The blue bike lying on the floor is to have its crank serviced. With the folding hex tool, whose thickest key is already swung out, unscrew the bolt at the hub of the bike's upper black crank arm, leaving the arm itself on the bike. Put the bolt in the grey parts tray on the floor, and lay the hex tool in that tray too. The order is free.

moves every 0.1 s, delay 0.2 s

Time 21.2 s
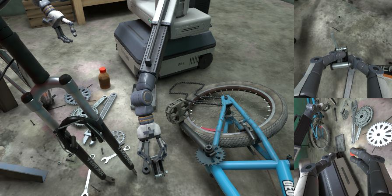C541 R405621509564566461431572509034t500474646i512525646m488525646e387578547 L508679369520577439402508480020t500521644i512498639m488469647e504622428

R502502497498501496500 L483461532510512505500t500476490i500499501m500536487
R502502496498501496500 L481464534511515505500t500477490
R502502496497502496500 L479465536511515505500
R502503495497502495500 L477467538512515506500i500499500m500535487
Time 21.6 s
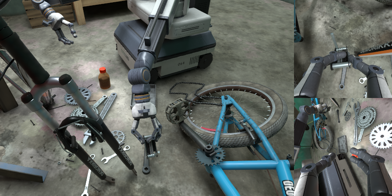C541 R406622507567562459435576508034t500474646i512525646m488525646e386582547 L502662381510582444401506490020t500521644i512499639m488469647e503605438

R502503496497502495500 L477468539512515506500t500478491
R502503495497501495500 L476471540512514506500
R501502496497501495500 L475472540511514505500
R501502495497502495500 L474474540511514505500
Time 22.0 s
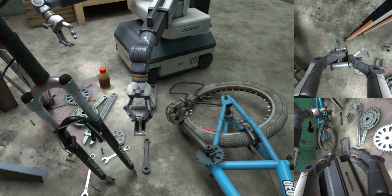C541 R407623505570556455440580506034t500474646i512525646m488525646e385586547 L492649397493590457401498512020t500521644i512498640m488469647e505590446

R502502496497502495500 L474475541511514505500
R503503495497502495500 L473477542511514505500
R502503495498501495500 L473479542511514506500
R502502495498502495500 L472480542511514506500
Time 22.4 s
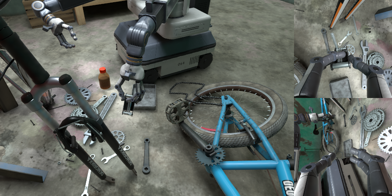C541 R408624503573549452446584504034t500474646i512525646m488525646e384591547 L482639414480594474405488530021t500521645i512498640m488469647e503579453

R502502495497502495500 L472481542511513505500
R502503495497502495500 L471482543512513505500
R502503495497502495500 L471483543512514505500t500477490m500536486
R503502495497502495500 L471485543512515506500
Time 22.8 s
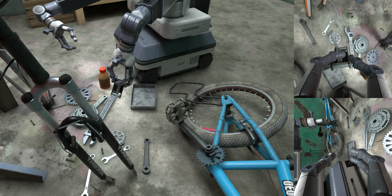C541 R409626501575542448453588503034t500474646i512525646m488525646e383595547 L470631432470595492414476545021t500521645i512498640m488469647e499572459

R503502495498501495500 L471486543512515506500
R503503495498501496500 L470488543512514506500
R503502495498502496500 L470489543512515506500
R504502495498502496500 L471491542512515506500
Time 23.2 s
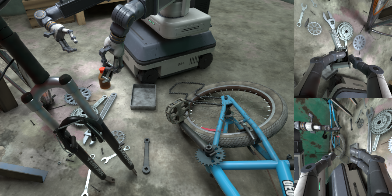C541 R410627499576534445459591500034t500474646i512525646m488525646e383600546 L458625450464592514426462556021t500521645i512498640m488469647e493569463

R505502495498501497500 L471493540512515505500
R505503494498501497500 L472495538512515505500
R505502494 L474496536512515506500
R506502495499501498500 L477498532512514506500
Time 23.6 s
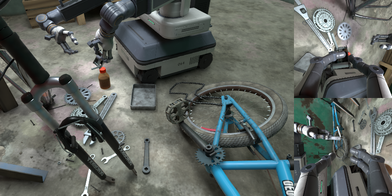C541 R411628497577529443464593499034t500474646i512525646m488525646e384604546 L446622468462585536442448563021t500521645i512498640m488469647e484570467

R506501495 L480500527511513505500
R505501496 L484501521509510504500
R504500497 L489501516507508503500
R503500499 L494500509504505502500
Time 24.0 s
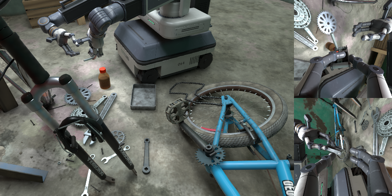C541 R413629494577526441467594498034t500474646i512525646m488525646e386607545 L436621482466575556459434563021t500521645i512498640m488469647e474574467

hold
R500499500
hold
R501499499t500504500i500497500m500497500
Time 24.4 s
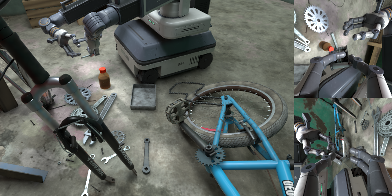C541 R414630494577526441467594498034t500474646i512525646m488525646e387607544 L433622486468571563466429562021t500521645i512498640m488469647e470577467

R504500496t500505500i500496500m500496500
R509502492500499500500i500496500m500496500 Lt500478491i500501500
R513504488501498500500t500506498i500496499m500496499
R515505485501498501500t500501500i500498500m500498500
R515505486501498501500
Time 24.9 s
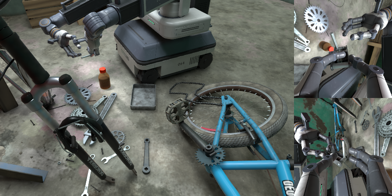C541 R416630492577526442467594498026t500478646i512522646m488522646e388608542 L433622486468571563466429562021t500521645i512498640m488469647e470577467

R514504488501498501500t500498501
R511503491 Lt500479492i500499500
R508502494
R505500496
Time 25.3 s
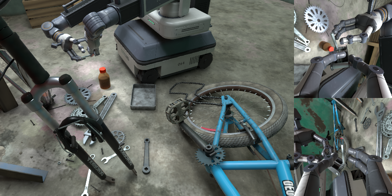C541 R422633486579527445466594498023t500479645i512520646m488520646e392609536 L433622486468571563466429562020t500521645i512499640m488469647e470577467

hold
hold
R500499501t500504500i500498500m500498500
Rt500505500i500496500m500496500
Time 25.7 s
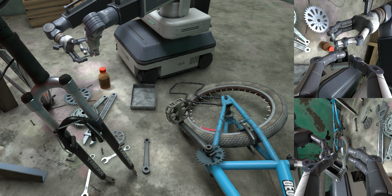C541 R424634484579528445466594498024t500479646i512520646m488520646e394610534 L433622486468571563466429562021t500521645i512498640m488469647e470577467

Rt500505500 Lt500480492i500499500m500535486
Rt500505500i500496500m500496500
Rt500505500i500496500m500496500
Rt500505500i500496500m500496500
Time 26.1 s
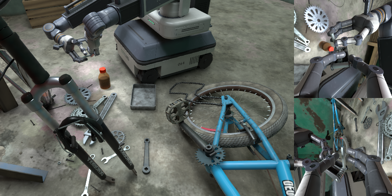C541 R424634485579528445466594498017t500483646i512517646m488517646e394610534 L433622486468571563466429562021t500521645i512498640m488469647e470577467

Rt500505500i500496500m500496500 Lt500478491i500501500m500536485
Rt500505500i500496500m500496500
Rt500501500i500496500m500496500
Rt500502499i500499500m500499500
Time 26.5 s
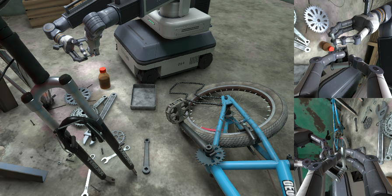C541 R424634485579528445466594498007t500489646i512513646m488513646e394610534 L433622486468571563466429562021t500521645i512497640m488469647e470577467

Rt500513494i500492497m500492497
Rt500525486i500483492m500483492
Rt500533478i500475486m500475486
Rt500531479 Lt500479492
Ri500474486m500475486
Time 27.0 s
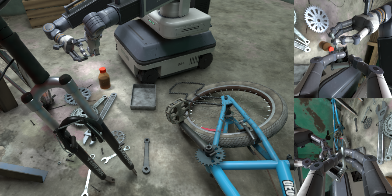C541 R424634485579528445466594498003t500491645i512511646m488511646e394610534 L433622486468571563466429562021t500521645i512498640m488469647e470577467

Ri500475487m500475487
hold
Lt500479492i500499500m500534486
hold
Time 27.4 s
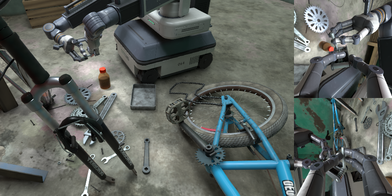C541 R424634485579528445466594498001t500492645i512511646m488511646e394610534 L433622486468571563466429562021t500522645i512498640m488469647e470577467

Lt500483494m500528490
Lt500493498m500511497
Lt500501500m500499500
Lt500502500i500499500m500498500
R500499500500499500500 Lt500503500i500497501m500498500
Lt500504500i500495501m500497500
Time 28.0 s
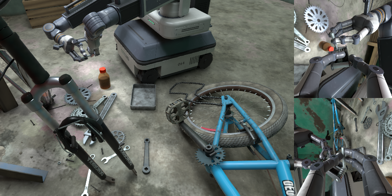C541 R424634485579528445466594498001t500492645i512511646m488511646e394610534 L433622486468571563466429562024t500523646i512497640m488467647e470577467

R500498500 Lt500512500i500477505m500490500
Lt500514500i500472506m500489500
Li500474505m500493500
Li500483502m500500499
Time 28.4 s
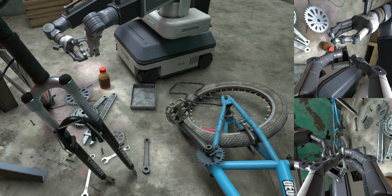C541 R424634485579528446466594498001t500493644i512511646m488511646e394610534 L433621486468571563466429562040t500531646i512485643m488462647e470577466

Li500491501m500504500
Lm500505500
Rt500529481i500475486m500474486
hold
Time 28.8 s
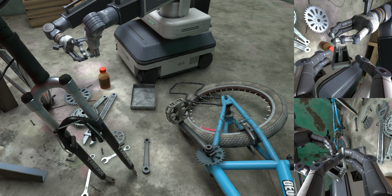C541 R424634485579528446466594498001t500493644i512511646m488511646e394610534 L433621486468571563466429562060t500539646i512464646m488459647e470577466

Li500499500
hold
hold
R500499501502504498500 L500498499499497502500
R499499501504508496500 L500498498498495503500
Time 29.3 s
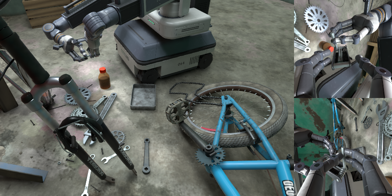C541 R424634485579528446466594498001t500492645i512510646m488511646e394610534 L433621486468571563466429562060t500539646i512463647m488462647e470577466

R499498502505512494500 L500497497497493504500
R500499503506514493500 L500497496496491505500
R501499503506515491500 L500497496496490506500
R501499503506516491500 L500496496496490506500
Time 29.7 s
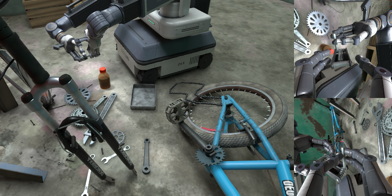C541 R424634485574526438472596507001t500492645i512510646m488511646e396610538 L433621485461571558464430561060t500539646i512462647m488462647e473576468

R500498503507517491500 L499496495496489506500
R501497504507517491500 L499496495495489506500
R502497503506516492500 L500497495496490506500
R502497502506514492500 L500496495496491505500
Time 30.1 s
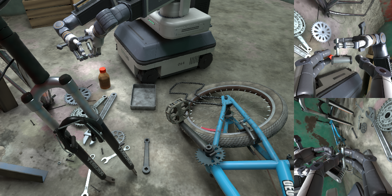C541 R424634486561524425487597521001t500492645i512510646m488511646e404611546 L432620483447570547461430560060t500539646i512462647m488462647e480576473

R502498502505512493500 L499497496497492504500
R502498502504510495500 L499497497497493504500
R502498501502506497500 L500498498
R501498500501503499500 L501498499499498501500
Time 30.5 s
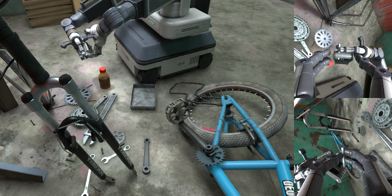C541 R424633486548525416502595530001t500492645i512510646m488511646e412610553 L432619481437568537458430558060t500539646i512462647m488462647e485576478

hold
R500498500500500500500
Lt500496500i500504500m500504500
Rm500473485 L499499501498502501500t500492499i500506499m500506499
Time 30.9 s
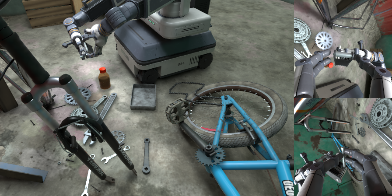C541 R424633486545526414505595531001t500492645i512510646m488511646e415609554 L432619480435568534458430558060t500539646i512462647m488462647e487576479

L499499501495503501500t500497500i500503500m500503500
L499499501495503501500t500491498i500507499m500508498
L500499501496502501500t500501500i500499500m500499500
Lm500499500
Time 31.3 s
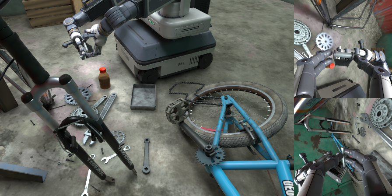C541 R424633486545526415505595531001t500492645i512510646m488511646e415609554 L432619480435569533460432562051t500534645i512466646m488466647e487576480

L500499500499500500500t500504501
hold
Lt500491500i500508500m500509500
Lt500497500i500502500m500502500
Lt500485497i500511499m500511498
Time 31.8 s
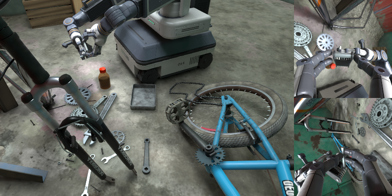C541 R424633486545526415505595531001t500492645i512510646m488511646e415609554 L432619480435569532461434564052t500535645i512466646m488466646e487575481

Lt500495500i500504500m500505500
Lt500501500i500500501m500500501
Lt500488497i500509498m500510498
Rt500528482 Lt500474490i500519494m500520494
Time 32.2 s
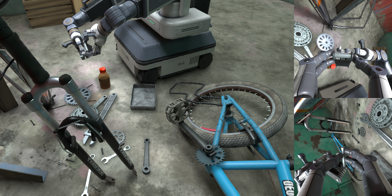C541 R424633486545526415505595531001t500492645i512510646m488511646e415609554 L432619480435569532461434564040t500528645i512471646m488472647e487575481

Lt500465484i500527491m500527490
hold
Li500527491m500528490
Lt500467485
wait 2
R500500501501502498500
R500501502503505495500
R501502504504508492500
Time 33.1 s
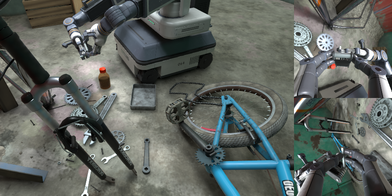C541 R424633486545526415505595531001t500492645i512510646m488511646e415609554 L432619480435569532461434564037t500526645i512472646m488472646e487575481

R501502505505509491500
R501502505506510490500
R501502504506510491500
R501502504505509492500
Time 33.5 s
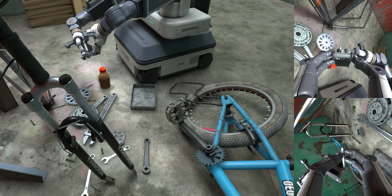C541 R424634488538527412519591536001t500492645i512510646m488511646e418609557 L432619480435569532461434564037t500526645i512472646m488472646e487575481

R501501503504507493500
R501500502
hold
hold
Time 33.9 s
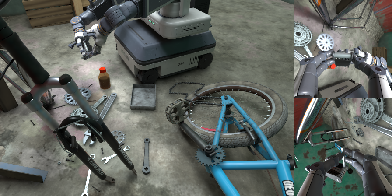C541 R424635489531529410533586539001t500492645i512510646m488511646e423609560 L432619480435569532461434564037t500526645i512472646m488472646e487575481

Rt500522488i500481491m500478489
Rt500508497i500493498m500492497
Rt500499500i500501500m500501500
Rt500498500i500502500m500502500
Rt500497499i500503499m500503499
Rt500496499i500504499m500504499
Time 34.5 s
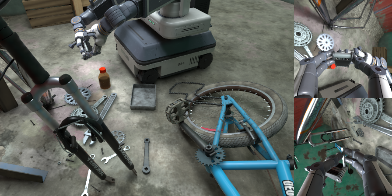C541 R425636489531529410533586539004t500491645i512511646m488512647e423609560 L432619480435569532461434564037t500526645i512472646m488472646e487575481

Rt500492500i500507500m500506500
Ri500505501m500504501
Ri500502501m500502501
hold
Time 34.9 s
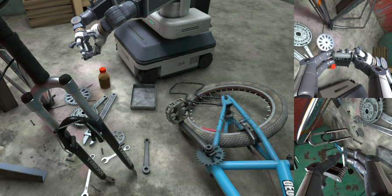C541 R425635489531529410533586539013t500486645i512516645m488516646e423609560 L432619480435569532461434564037t500526645i512472646m488472646e487575481

R500499502t500495500i500504500m500504500
R497496509t500487500i500513500m500512500
R494494517t500479500i500521500m500520500 L501498498499501501500
R493492521t500474500i500526500m500526500 L503494488492503503500
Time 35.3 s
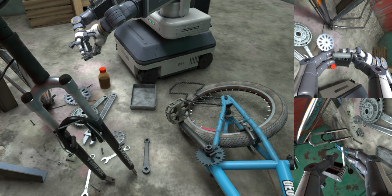C541 R424635490531529410533586539023t500480645i512520646m488520647e423609560 L432619480435569532461434564037t500526645i512472646m488472646e487575481

R494492520t500472500i500528500m500528500 L506490475485506505500
R500496507500498503500t500473500i500529500m500529500 L510486464478510507500
R508500492500496507500t500471500i500528500m500526500 L514484457474513507500
R514503482499494511500t500482501i500517500m500521499 L518484453471514507500
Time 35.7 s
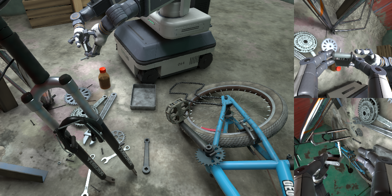C541 R422633498531529410533586539082t500450646i512549647m488549648e422606566 L433617473433570526468442575037t500526645i512472646m488472646e488574479

R517503479499493513500t500491500i500512499 L521485453469514505500
R519503476499492514500t500496499 L525485454469515503500
R521503475498491515500 L528486456469516501500
R521503476498491515500 L530487457470516500500
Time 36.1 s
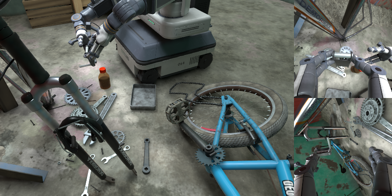C541 R428634490534533412516590540126t500428647i512573647m488574647e424606561 L441611454431572510489477597037t500526645i512472646m488472646e494568471

R522502477498492515500 L532488458470516498500
R522502477497492515500 L534489459470516496500
R523503477497491514500 L536490461470516494500
R524503477497491514500 L538491463472517493500
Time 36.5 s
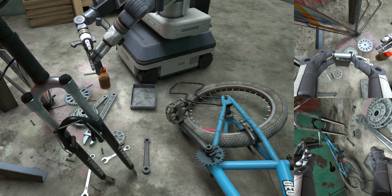C541 R437636480537539415491592538126t500425645i512575646m488574647e429605551 L453606436432573494512519597037t500526645i512472646m488472646e503564463

R525502477497491514500 L540491465472517491500
R525501478496491514500 L541492466473517490500
R525501478496491514500 L542493468474517489500
R525501478496491514500 L544495470475517487500
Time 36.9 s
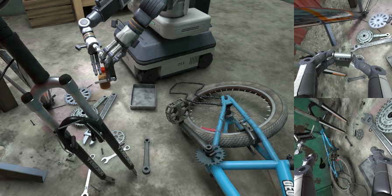C541 R447638471540542419468590531126t500425645i512575646m488574647e436604541 L469603420437575480537552577036t500526645i512472646m488473646e513560457

R526501479496491514500 L546496472476517486500
R527502479496491514500 L547497473477517485500
R529501479495491513500 L547498474478517484500
R529501479495491513500 L548499477480517483500
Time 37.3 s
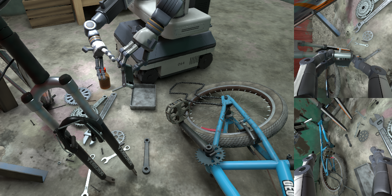C541 R458639462541546421447583520126t500425645i512575646m488574647e443603532 L488602407444576468563564543036t500526645i512472646m488473646e524558452

R530501480495490513500 L549500479481517482500
R530501481495490514500 L550502480482517482500
R531500481495491513500 L550504482483517481500
R532500481494491513500 L551506483485517481500
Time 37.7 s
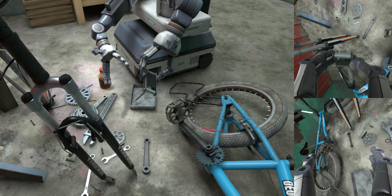C541 R470640454543548424431572507126t500425645i512575646m488574647e452603523 L508602397454578458584554508036t500526645i512472646m488473646e536557448

R533500481494490513500 L551507485486517481500
R534500481494490513500 L551510486487517481500
R535500481494491512500 L550513487488516480500
R537501481493491512500 L549517488490515481500
